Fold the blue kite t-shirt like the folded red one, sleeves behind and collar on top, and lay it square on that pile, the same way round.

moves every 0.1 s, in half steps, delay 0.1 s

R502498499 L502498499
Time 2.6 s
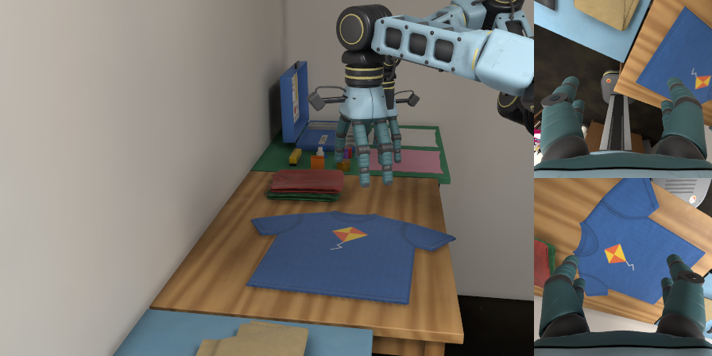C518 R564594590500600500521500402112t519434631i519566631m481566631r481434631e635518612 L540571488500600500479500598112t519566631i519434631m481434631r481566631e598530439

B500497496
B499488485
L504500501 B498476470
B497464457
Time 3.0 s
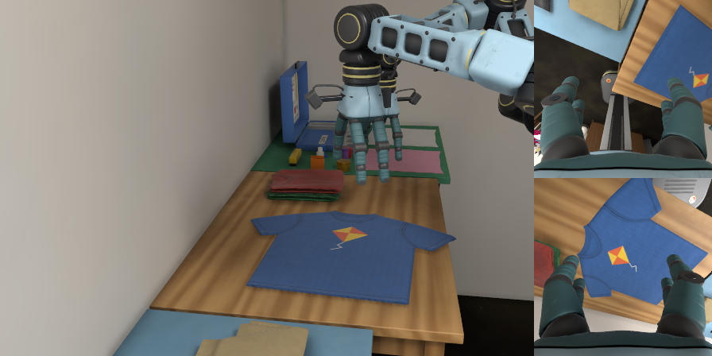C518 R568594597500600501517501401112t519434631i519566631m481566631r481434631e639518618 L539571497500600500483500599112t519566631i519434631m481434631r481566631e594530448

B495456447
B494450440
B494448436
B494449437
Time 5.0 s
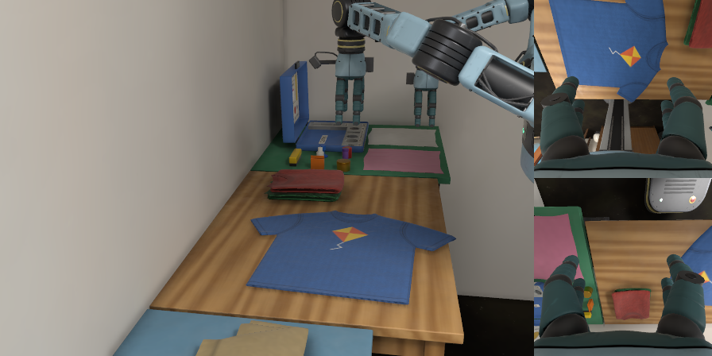C518 R608594669500600500481500402112t519434631i519566631m481566631r481434631e682518662 L546571585500600500519500598112t519566631i519434631m481434631r481566631e580530518

L503502490500496500500t500494502i500509503m500509503r500491503
L502506484500492500500t500496500i500505500m500505500r500496500
L502510476500488500500t500493502i500512503m500512503r500489503
L504516470500482500500t500483503i500527503m500527503r500473503
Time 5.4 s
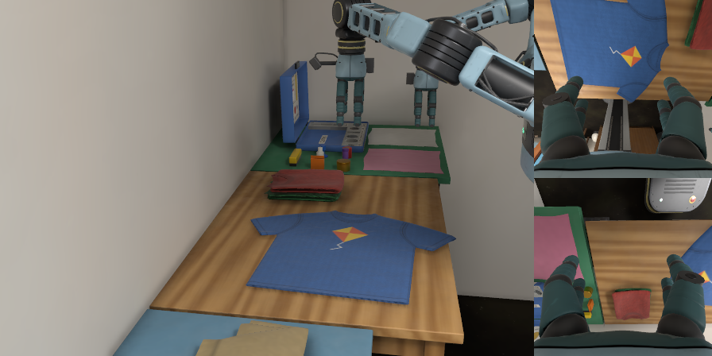C518 R608594669500600500481500402112t519434631i519566631m481566631r481434631e682518662 L547572584500600499515501599104t519561632i519441632m481441632r481560632e580530515

L504518464500476500500t500497499i500501499m500501499r500499499
L505524458500472500500i500496497m500496497r500504497
L506528454500470500500t500504497i500491496m500491496r500509496
L506532448500466500500t500499499i500498498m500498498r500502498
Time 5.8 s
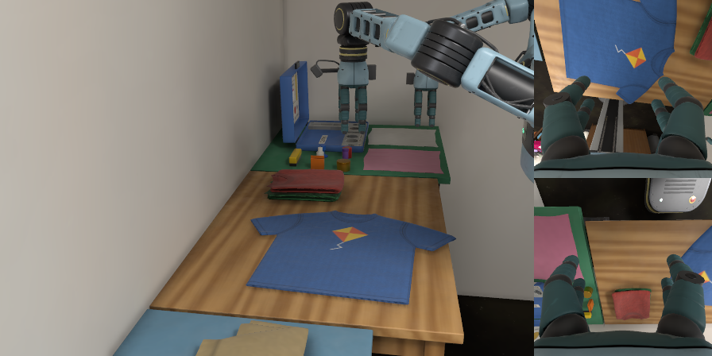C518 R609594669500600500481500402112t519434631i519566631m481566631r481434631e682518662 L547575578500600500501500600095t519556631i519446632m481445632r481555632e578529508

L507536444500462500500t500495501i500506501m500506501r500494501
L506540439500460500500t500483501i500525501m500525501r500475501
L507546436501458498500t500496500i500503500m500503500r500497500
L506550433501456498500t500499499i500499499m500499499r500500499
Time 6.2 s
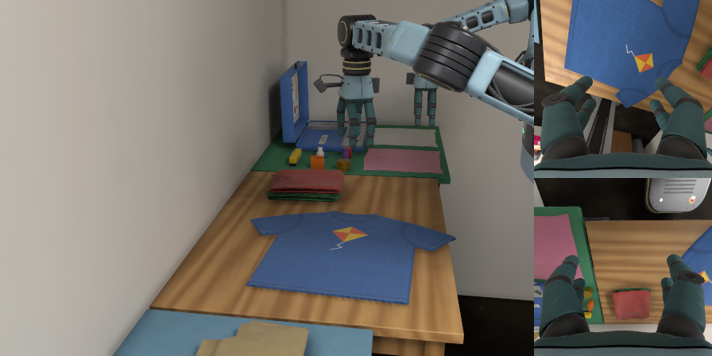C518 R608594669500600500481500402112t519434631i519566631m481566631r481434631e682518662 L548582569499600500479500598069t519544632i519459633m481459633r481541633e576530497

L506554431501454498500t500497499i500503498m500503498r500497498
L507558429500452500500t500499500i500499499m500499499r500501499
L507562427500450500500t500492500i500512499m500512499r500488499
L507564427498450499500t500500499i500500499m500500499r500500499
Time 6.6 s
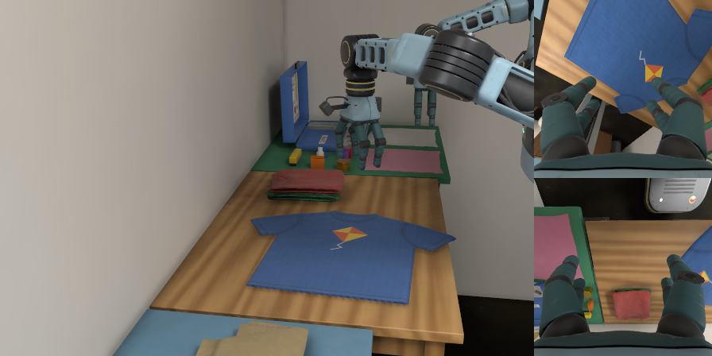C518 R608594669500600500481500402112t519434631i519566631m481566631r481434631e682518662 L549591557499600500454499589071t519544632i519457632m481457632r481543632e576532486

L509566428499452498500t500491499i500513499m500513499r500487499e507512442
L507570427498452499500t500499500i500498500m500498500r500502500
L507572429500452500500i500501500m500501500r500499500
L506572431500452500500t500500501i500497500m500497500r500503500
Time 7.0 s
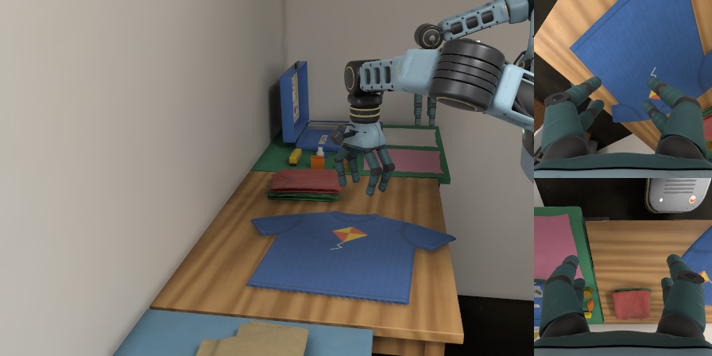C518 R608594669500600500481500402112t519434631i519566631m481566631r481434631e682518662 L550603546500600500431500573062t519540631i519462631m481462631r481538631e578534476

L506572433500454500500t500500499i500501500m500501500r500499500
L507570436500456500500t500492499i500512499m500512499r500488499
L506570438500458500500t500496500i500504500m500504500r500496500
L507566442500462500500t500498500
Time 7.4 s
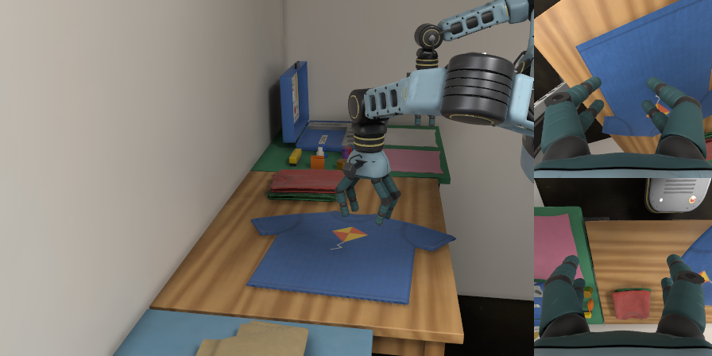C518 R608594669500600500481500402112t519434631i519566631m481566631r481434631e682518662 L550615536500600500415500553051t519535631i519468631m481468631r481532631e579538468

L506562448500464500500t500499500
L506558454500468500500
L505552458498472499500
L506546464498476499500e504530476
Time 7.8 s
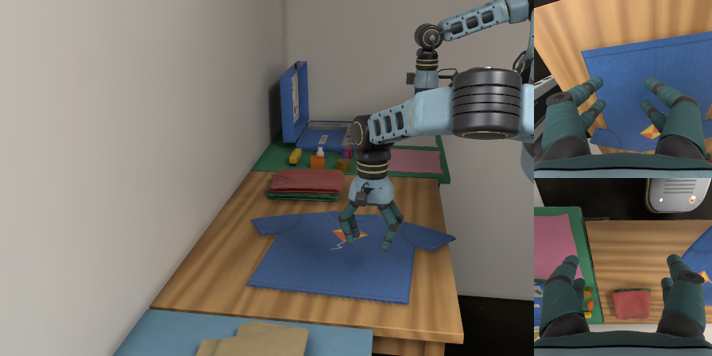C518 R608594669500600500481500402112t519434631i519566631m481566631r481434631e682518662 L551625528500600500407500536053t519535631i519466631m481466631r481534631e581542463

L504536470500480500500
L502528478500486500500
L502518484500490500500
L503510490
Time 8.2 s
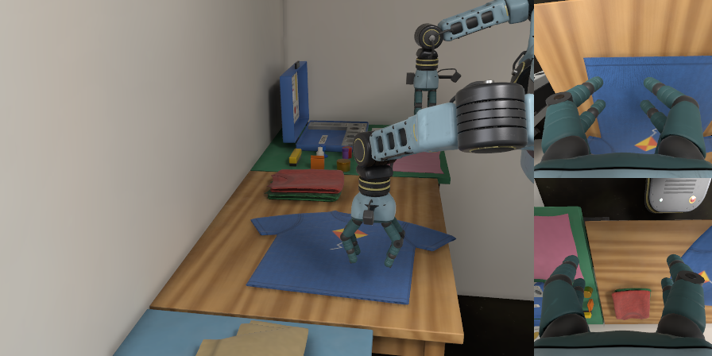C518 R608594669500600500481500402112t519434631i519566631m481566631r481434631e682518662 L552630524500600500404500527052t519535631i519466631m481466631r481534631e581546460

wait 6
L502498499
hold
hold
R502500499
R502506499498498501500
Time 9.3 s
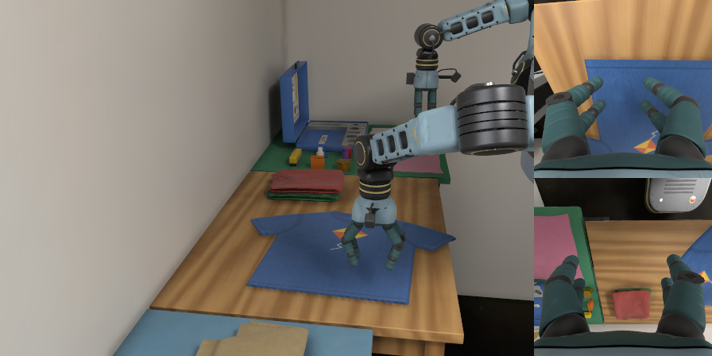C518 R608594669500600500481500402112t519434631i519566631m481566631r481434631e682518662 L552630523500600500403500526052t519535631i519466631m481466631r481534631e582546459

R501516498493494502500e504528522
R500530494486490505500e509552536
R493546488481482507500e509578550
R486564475477474508500e503602559
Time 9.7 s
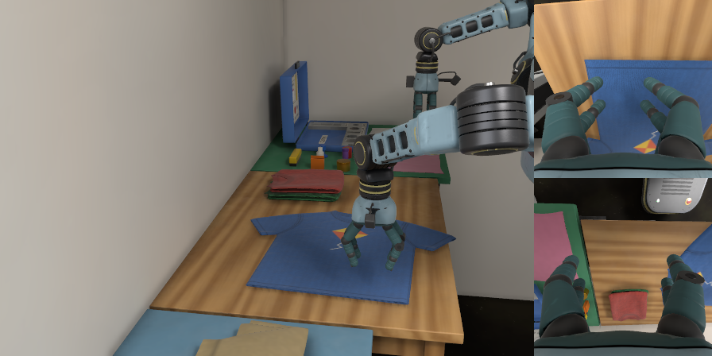C518 R608598668498600493486493401112t519434631i519566631m481566631r481434631e683525666 L552630523500600500403500526052t519535631i519466631m481466631r481534631e582546459

R472576459473464509500e487624565
R455586436472454511500e468640564
R439588411474442512500e434650559
R425584385480428511500e406644549
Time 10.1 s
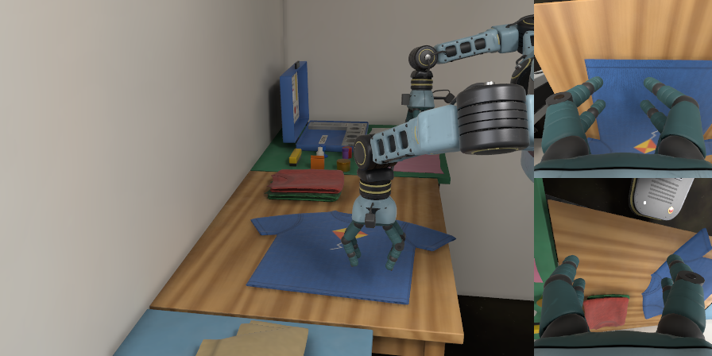C518 R602612659497597477510477403112t519434631i519566631m481566631r481434631e679546676 L552630523500600500403500526052t519535631i519466631m481466631r481534631e582546459

R415572363486418513500e374634537 L501500496
R410558349496410514500e352612518 L501500496
R414542344504406516500e337586498
R420526350516404517500e331552481
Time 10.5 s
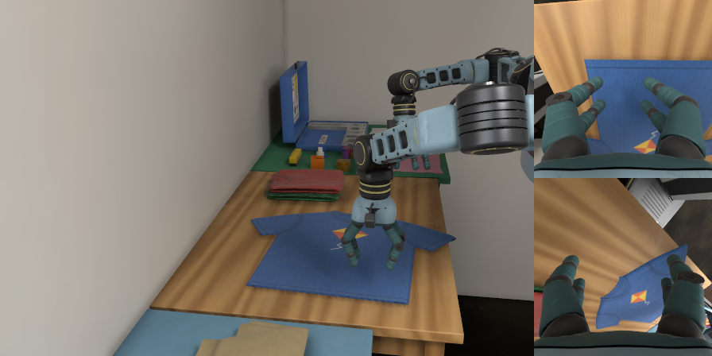C518 R588623637503596472555475420112t519434631i519566631m481566631r481434631e658566680 L552630523500600500403500526052t519535631i519466631m481466631r481534631e582546459

R432514361524408517500e333526465
R443504381528416518500e352502458
R454498401531426517500e372492453
R465496424529438516500e398480456
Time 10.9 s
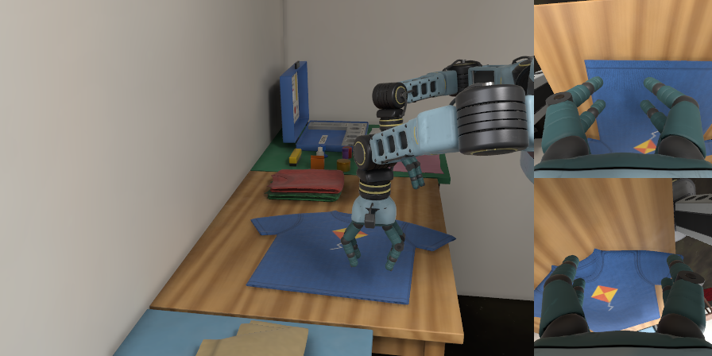C518 R578625616505599488588490454112t519434631i519566631m481566631r481434631e632569674 L552630523500600500403500526052t519535631i519466631m481466631r481534631e582546459

R475496446524454513500e425480463
R484496467516470509500
R492496483
hold
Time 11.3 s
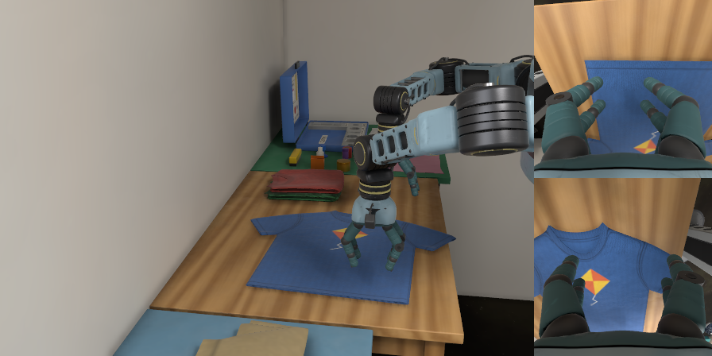C518 R574624609501600500596499473112t519434631i519566631m481566631r481434631e622567669 L552630523500600500403500526052t519535631i519466631m481466631r481534631e582546459

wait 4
R502498499
R504498499
hold
hold
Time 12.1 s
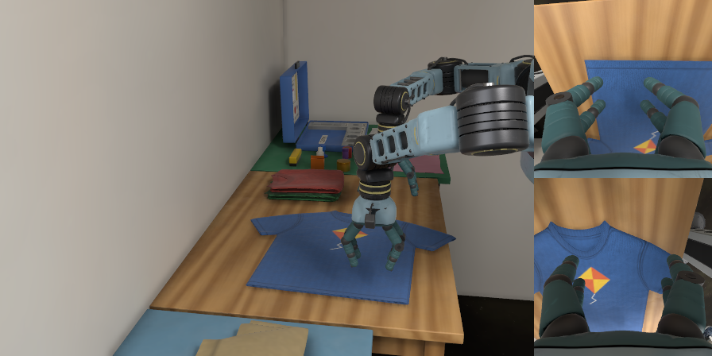C518 R574624609500600500596500474112t519434631i519566631m481566631r481434631e622566669 L552630523500600500403500526052t519535631i519466631m481466631r481534631e582546459

hold
R502500499t500502500i500498500m500498500r500502500 L502500501
R502502499t500507502i500490503m500490503r500510503 L502502501
R502506499t500504500i500496500m500496500r500504500 L502504501
R502510499t500507502i500489503m500489503r500511503 L502506499
R502514501t500517503i500473503m500473503r500527503 L502508499
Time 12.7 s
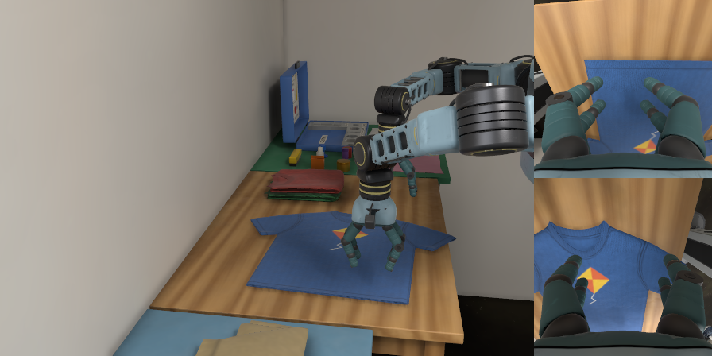C518 R574625609500600500596500474105t519439632i519560633m481560633r481440633e622567669 L552631523500600500403500526052t519535631i519466631m481466631r481534631e582546459

R502516501t500502499i500499499m500499499r500501499 L502510499
R500518500t500498498i500504497m500504497r500496497 L502512501
R501520498499498502500t500495497i500510496m500510496r500490496 L502514501
R501524498t500501499i500503498m500503498r500497498 L502516501
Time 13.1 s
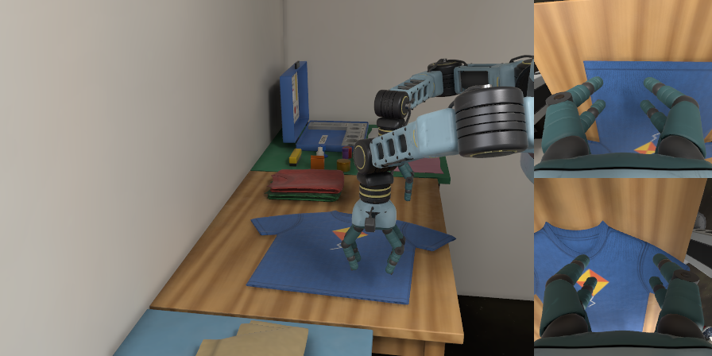C518 R574628609500600500597500474094t519444632i519554633m481554633r481446633e622568669 L552633523500600500403500526052t519535631i519466631m481466631r481534631e581547460

R502526499i500498499m500498499r500502499 L500518500
R502528499t500504499i500497499m500497499r500503499 L500518500
R502528499t500504500i500496500m500496500r500504500 L500518500e496518501
R501528498t500504500i500496500m500496500r500504500 L502518501
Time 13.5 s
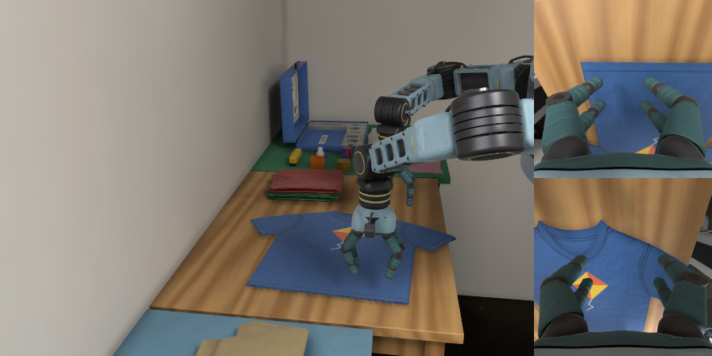C518 R574632609500600500597500475089t519447631i519553631m481553631r481447631e622570668 L552636523500600500403500526052t519535631i519466631m481466631r481534631e580549460

R501528498t500505500i500495500m500495500r500505500 L502520501
R502528499t500505500 L502520501
R502526499t500505500i500496500m500496500r500504500 L502518501
R502526499t500505500i500495500m500495500r500505500 L502518501
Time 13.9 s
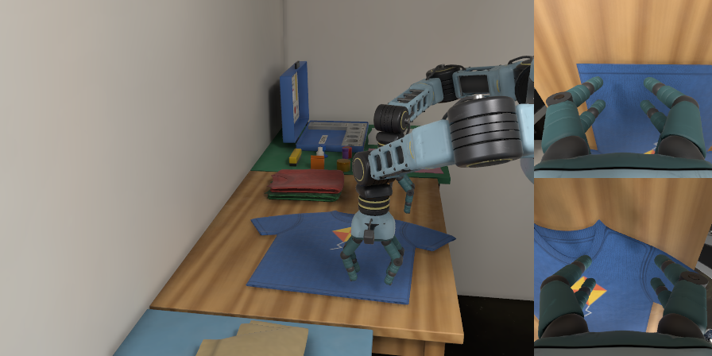C518 R574637609500600500597500475079t519453631i519548631m481548631r481452631e622572668 L551639523500600500403500526052t519535631i519466631m481466631r481534631e580551461

R502524499t500505500i500495500m500495500r500505500 L502516501
R502522499t500505500i500495500m500495500r500505500 L502516501
R500520500t500505500i500495500m500495500r500505500 L502514499
R501518498t500505500i500495500m500495500r500505500 L502512499
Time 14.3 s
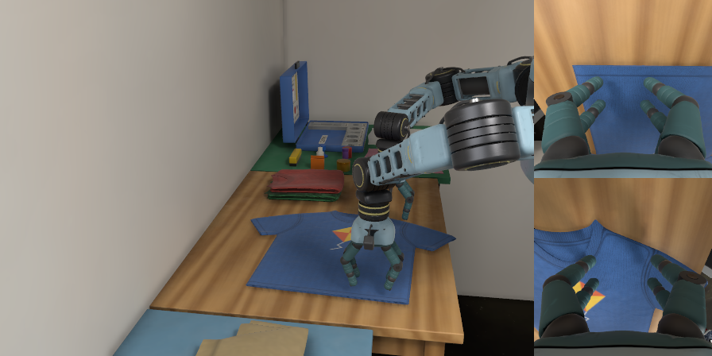C518 R574641609500600500597500475069t519459631i519543631m481543631r481457631e622573667 L552642524500600500403500526052t519535631i519466631m481466631r481534631e579552461

R502514499t500505500i500495500m500495500r500505500 L502508499
R502510499t500505500i500495500m500495500r500505500 L502506501
R502506501i500495500m500495500r500505500
Rt500504500i500494500m500494500r500506500 L502502501
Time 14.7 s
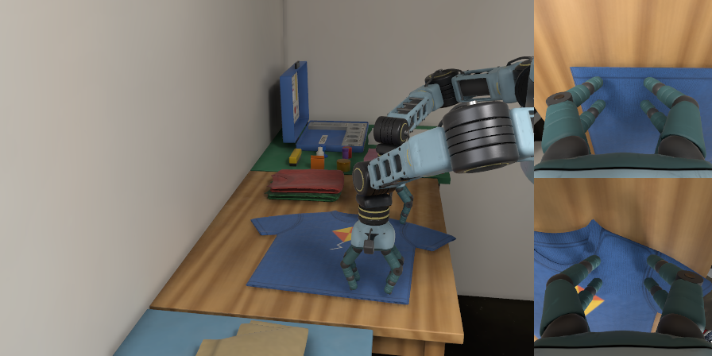C518 R574643608500600500597500475057t519464631i519538631m481538631r481462631e622574667 L552644523500600500403500526052t519535631i519466631m481466631r481534631e579553462

Rt500512498i500482497m500482497r500518497
Rt500501500i500499500m500499500r500501500
Rt500497500i500502500m500502500r500498500
Rt500494501
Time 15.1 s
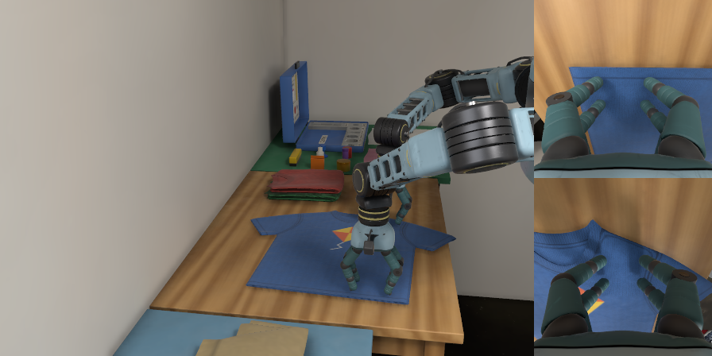C518 R574644608500600500597500475042t519471631i519529630m481529630r481471630e622574667 L552644524500600500403500526052t519535631i519466631m481466631r481534631e579553462

hold
R502500499
R502502499 L501502498
R502504499 L501504498
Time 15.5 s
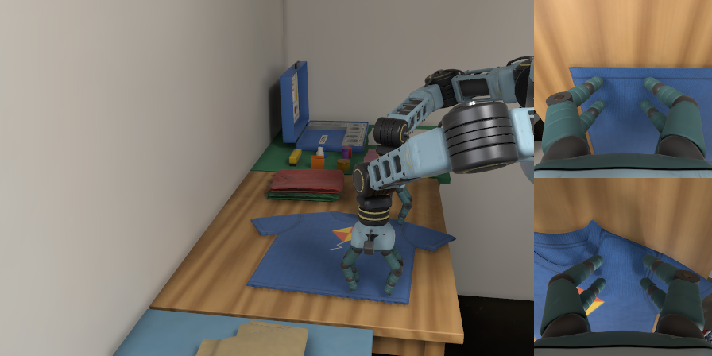C518 R574644608500600500597500475052t519466631i519534631m481534631r481466631e622574667 L552644524500600500403500526052t519535631i519466631m481466631r481534631e579553462

R502506501 L502506499
L502506501
R502506501 L502506501
L502506501
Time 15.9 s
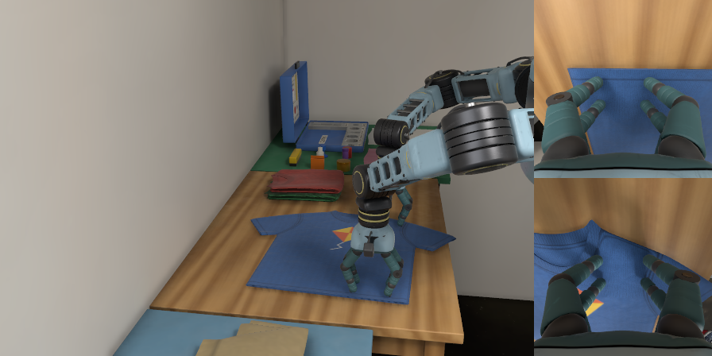C518 R574645608500600500597500475052t519466631i519534631m481534631r481466631e622575667 L551645523500600500403500526052t519535631i519466631m481466631r481534631e579553462

R502506499 L502506501
R501506498
R501506498 L502504499
R502506501 L502506499
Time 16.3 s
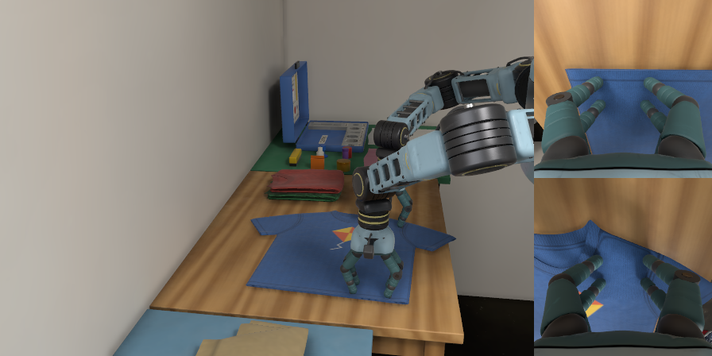C518 R574646608500600500597500475052t519466631i519534631m481534631r481466631e622575667 L552646524500600500403500526052t519535631i519466631m481466631r481534631e578554462

R502506501
R502506501
hold
Lt500499501
hold
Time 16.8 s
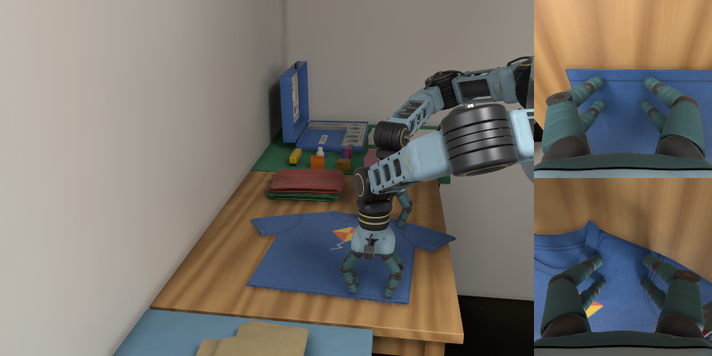C518 R574646608499600500597500475052t519466631i519534631m481534631r481466631e622575667 L552646523500600500403500526052t519535631i519466631m481466631r481534631e578554462

hold
Rt500501500i500499500m500499500r500501500 Lt500499500i500501500m500501500r500499500
Rt500508498i500488498m500488498r500512498 Lt500491498i500514498m500514498r500486498
R502504501t500515497i500477495m500477495r500523495 Lt500482496i500527493m500527493r500473493
Rt500520495i500471491m500471491r500529491 Lt500476493i500534488m500534488r500466488
Rt500513497i500482495m500481495r500519495 Lt500484495i500524491m500524491r500476491
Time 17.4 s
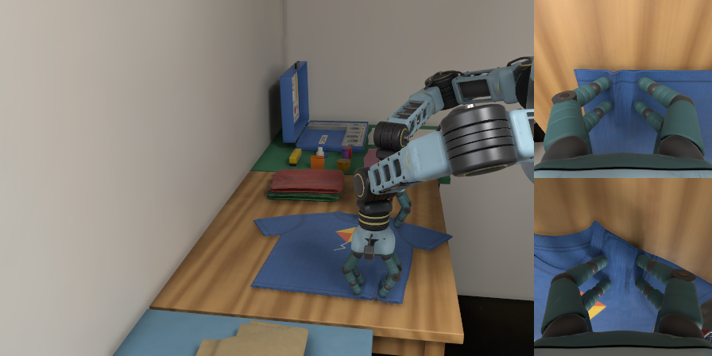C518 R574647608500600500597500475021t519479628i519516627m481516627r481483628e622576667 L552647523500600500403500526016t519519628i519487626m481487626r481514627e578554462

Rt500506500i500493499m500493499r500507499 Lt500496499i500506498m500506498r500493498
R502500499t500501502i500502503m500502503r500499503 Lt500510504i500486506m500487506r500513506
R502502499t500499502i500505504m500504503r500497503 Lt500515505i500476508m500477507r500522507
Rt500499502i500505503m500504503r500496503 Lt500515504i500477506m500476506r500523506
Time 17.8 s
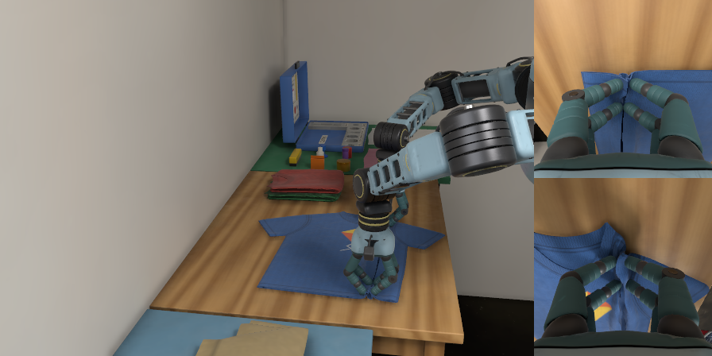C518 R574647608499600500597500475010t519485629i519511627m481512627r481489628e622575667 L552646523500600500403500526019t519520629i519485628m481485628r481515628e578554462

R502504501m500503502 L500500500t500513503i500483504m500479504
R502506501i500503502m500503502r500497502 Lt500510502i500488502m500485502r500512502
Ri500503502r500497502 Lt500507501i500492501m500489501r500509501
R500506500t500498501m500503501 Lt500502500i500498500m500497500r500502500
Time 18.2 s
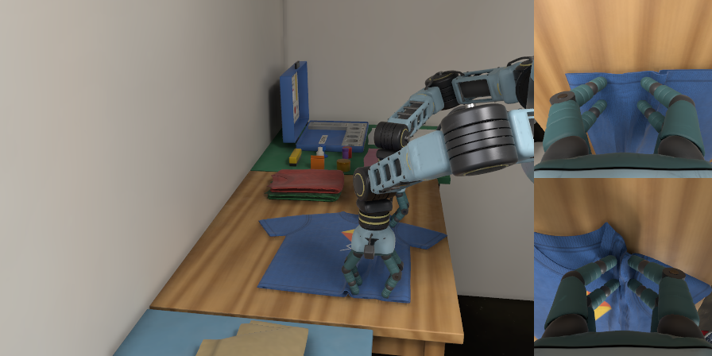C518 R574646608499600500597501475013t519485629i519514629m481514629r481486629e622575667 L552646523500600500403500526046t519532632i519470631m481466632r481531631e578554462

Rt500496501i500505501m500505501r500495501 L500506500t500490498i500515497m500516497r500485497
Rt500491502i500510502m500510502r500489502 Lt500478494i500532490m500534490r500468490
R502504501t500488502i500514502m500513502r500486502 Lt500469487i500544478m500546478r500456478
Rt500488501i500513501m500513501r500487501 Lt500475490i500534482m500536482r500465482
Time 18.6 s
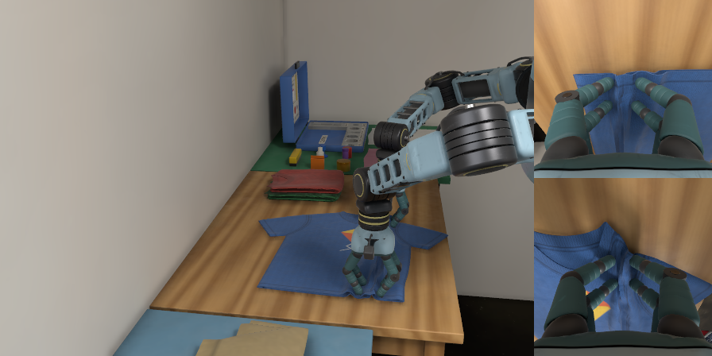C518 R574646608499600500597501475023t519479630i519519630m481520630r481481630e621575667 L552647523500600500403500526002t519513626i519495624m481491625r481508625e578554462

Rt500490501i500512501m500512501r500488501 Lt500488497i500514494m500516493r500484493
Rt500492501i500510501m500509501r500490501 L502500501t500495501i500505500m500508499r500492499
Ri500508501m500507501 L502502501t500499502i500500502m500502501r500498501
Rr500494500 Lt500500501i500499502m500501501r500500501
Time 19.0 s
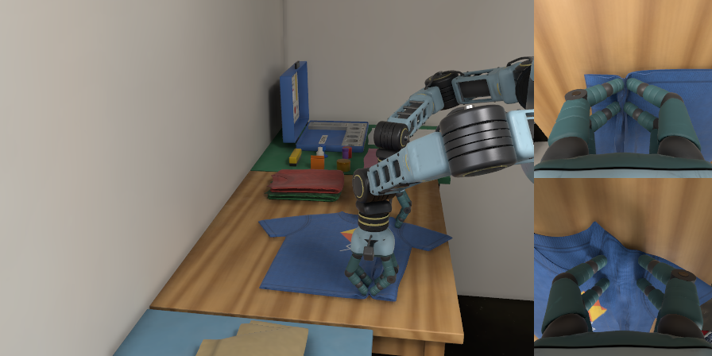C518 R574646608499600500597501475043t519470631i519530631m481529631r481470631e622575667 L552647524500600500403500526001t519511628i519494626m481490627r481508627e578554462

Rt500499500i500501500m500501500r500499500 Lt500501502i500498503m500499502r500501502
R502504501t500508498i500488498m500488498r500512498 Lt500502502i500496503m500498502r500503503
Rt500516495i500476493m500476493r500525493 L500506500m500497502
R500506500t500523492i500466487m500466487r500535486 L501506498
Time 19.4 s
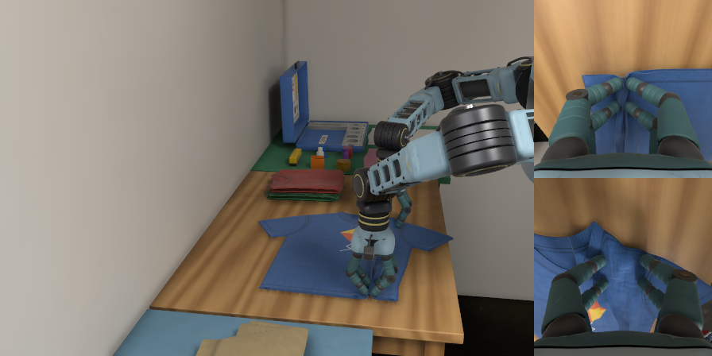C518 R574646608500600500597500475030t519476630i519522629m481522629r481478630e622575667 L552646524500600500403500526003t519511629i519492628m481489629r481510629e578554462

R500504500t500517495i500476491m500476491r500524491 L502506499i500497502r500502502
Rt500506500i500492499m500492499r500508499 L502504499i500496502m500497502r500503502
R502502499t500501502i500501503m500499502r500501502 Lt500503502
Rt500499502i500503503m500502502r500499502
